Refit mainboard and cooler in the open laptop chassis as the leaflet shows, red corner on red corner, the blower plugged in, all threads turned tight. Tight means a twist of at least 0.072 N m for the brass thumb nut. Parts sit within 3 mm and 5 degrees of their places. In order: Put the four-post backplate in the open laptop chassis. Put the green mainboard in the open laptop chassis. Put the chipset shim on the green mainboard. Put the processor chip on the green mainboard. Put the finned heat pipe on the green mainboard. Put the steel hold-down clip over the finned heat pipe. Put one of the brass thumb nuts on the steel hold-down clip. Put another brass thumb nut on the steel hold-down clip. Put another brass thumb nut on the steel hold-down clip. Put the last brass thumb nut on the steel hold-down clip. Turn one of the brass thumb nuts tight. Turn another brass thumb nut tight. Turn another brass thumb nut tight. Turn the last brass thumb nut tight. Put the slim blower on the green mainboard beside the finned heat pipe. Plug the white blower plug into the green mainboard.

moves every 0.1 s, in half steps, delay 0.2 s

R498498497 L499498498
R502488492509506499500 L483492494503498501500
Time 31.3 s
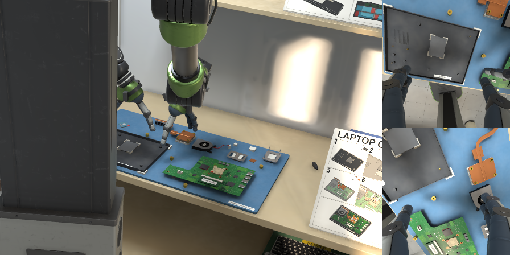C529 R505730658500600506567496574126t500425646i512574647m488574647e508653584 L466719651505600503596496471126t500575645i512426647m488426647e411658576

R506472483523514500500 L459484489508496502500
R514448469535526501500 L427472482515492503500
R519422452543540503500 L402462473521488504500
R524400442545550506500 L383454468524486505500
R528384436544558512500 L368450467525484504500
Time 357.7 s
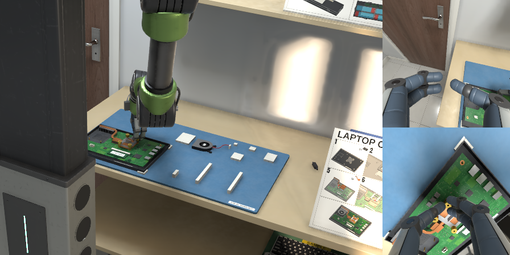C529 R469741672501600494536494407001t500490645i512510646m488508646e489666575 L398679693516568571597502476012t500515629i512486630m488486631e396670580

Ri500495498m500497498
R501498497t500503499i500497499m500498499
Rt500501500i500499500m500499500
R502498495t500499500i500501500m500501500
Rt500498500i500502500m500502500
Rt500497500i500503500m500503500
Ri500503500m500503500
hold
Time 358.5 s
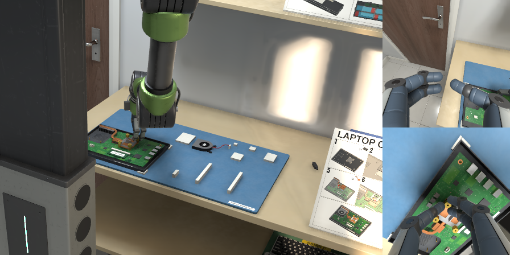C529 R469741672501600495534494406004t500488645i512511647m488509646e489666575 L398679693516568571597502476012t500515629i512486630m488486631e396670580

Ri500501500
R501498497500496500500m500502500
R501498497500468500500t500499500
R499496498500430500500
R498496496500394500500
R498494496501372502500
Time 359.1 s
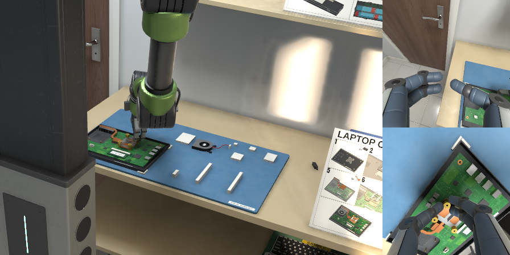C529 R469741671502600494538494408010t500486645i512514647m488513646e489666575 L398679693516568571597502476012t500515629i512486630m488486631e396670580

R499494498502360504500
R499494498502356504500
R499496498502354504500
R498496496501354502500
R500496496499354503500
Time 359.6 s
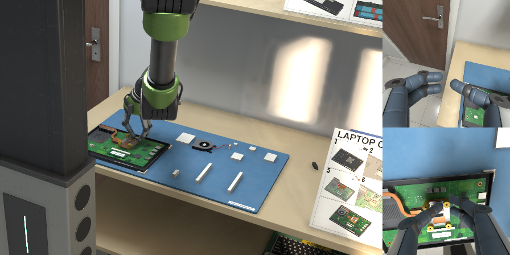C529 R469741671506600498595494471011t500485645i512514647m488513646e490663583 L398679693516568571597502476012t500515629i512486630m488486631e396670580

R500496496498354501500
R500496496498354501500
R502496495498354501500
R502496495498354501500
R502496495498354501500
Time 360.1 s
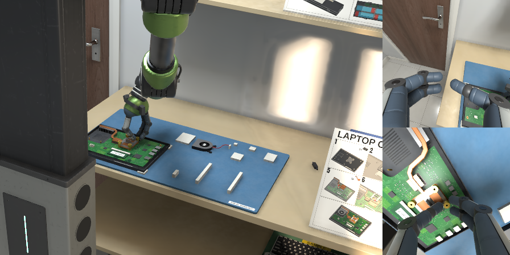C529 R469741671504600504572494569011t500485645i512514647m488513646e488654600 L398679693516568571597502476012t500515629i512486630m488486631e396670580

R503496496500354500500
R503498496500354500500
R503498496500354500500
R504498498499354498500
R503498496499354498500
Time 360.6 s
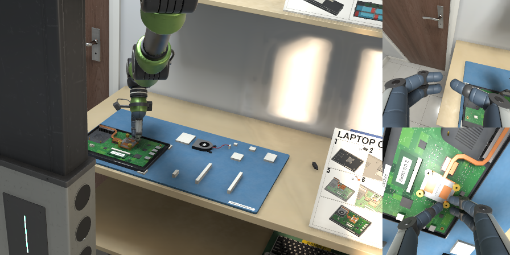C529 R470741671498600506474494596011t500485645i512514647m488513646e481647608 L398679693516568571597502476012t500515629i512486630m488486631e396670580

R504498498499354498500
R504498498500354500500
R502498499502354499500
R502498499502354499500
R502498499502354499500
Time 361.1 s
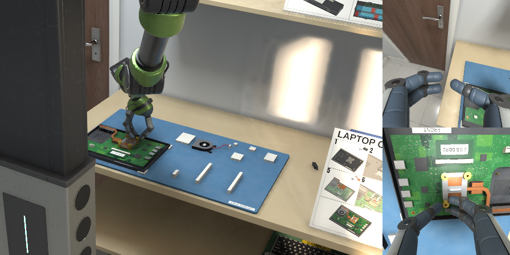C529 R470741671494600501403494524011t500485645i512514647m488513646e479655597 L398679693516568571597502476012t500515629i512486630m488486631e396670580

R502500499502354499500
R502500499502354499500
R501502497503358501500
R500502500503364501500
R500502500503378501500
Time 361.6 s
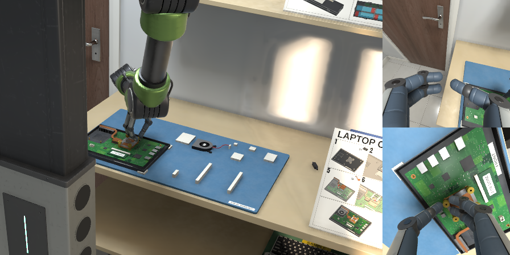C529 R470741671496600495432493427011t500485645i512514647m488513646e483664581 L398679693516568571597502476012t500515629i512486630m488486631e396670580

R501502502503416501500
R501500502503456501500
hold
hold
hold
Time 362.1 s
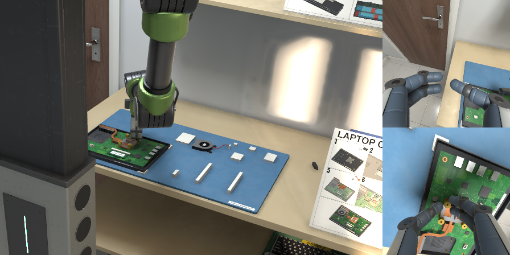C529 R469741672500600494502494400011t500485645i512514647m488513646e487666575 L398679693516568571597502476012t500515629i512486630m488486631e396670580

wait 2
R503498496500504500500t500504500i500495500m500496500
R503500496500508500500t500505500
R501500497500512500500t500505500i500494500m500495500
R501500497500518500500t500501500i500494500m500495500
R503500496500548500500i500499500m500495500
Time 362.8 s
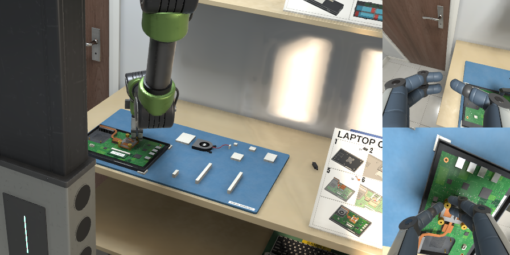C529 R470741672500600494501494400006t500488646i512511647m488511646e488666574 L398679693516568571597502476012t500515629i512486630m488486631e396670580

R503500496500584500500t500504498i500497498m500499499
R503500496499616498500t500508497i500496497m500497498
R503498496501632497500i500496498
R503498496501642497500t500508497m500496498
R503498496503644496500
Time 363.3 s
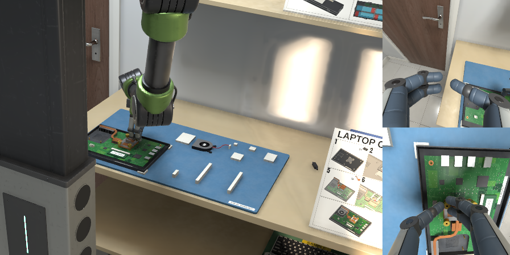C529 R470742671497600494461493408003t500488646i512508646m488509647e486665577 L398679693516568571597502476012t500515629i512486630m488486631e396670580

R502496495501646497500
R501496493501644497500
R499496494500644500500
R499496494500644500500
R499496494500646500500
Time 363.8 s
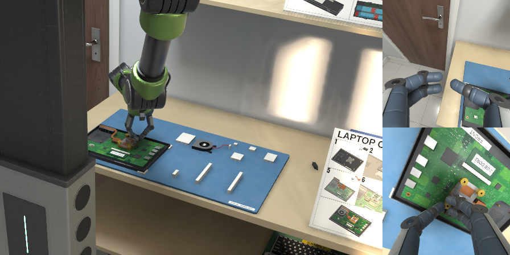C529 R470742671494600499401494487002t500490645i512508646m488509646e480659590 L398679693516568571597502476012t500515629i512486630m488486631e396670580

R499496494497646499500
R497496495498644501500
R497496495498644501500
R498496496498644501500
R498496496498646501500
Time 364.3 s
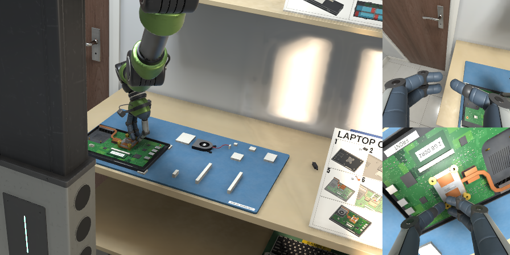C529 R470742670497600505440494580002t500490645i512508646m488509646e479649605 L398679693516568571597502476012t500515629i512486630m488486631e396670580

R497496499500644500500
R497498499500644500500
R497498499500644500500
R497498499501646502500
R500498500501646502500
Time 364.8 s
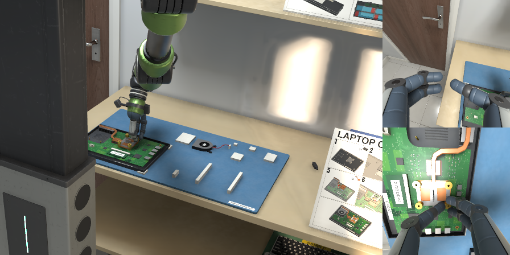C529 R469742670503600505539494592002t500490645i512508646m488509646e485649605 L398679693516568571597502476012t500515629i512486630m488486631e396670580

R500498500501644502500
R501498502501644502500
R503498501501644502500
R503498501502644499500m500494498
R502498499502644499500
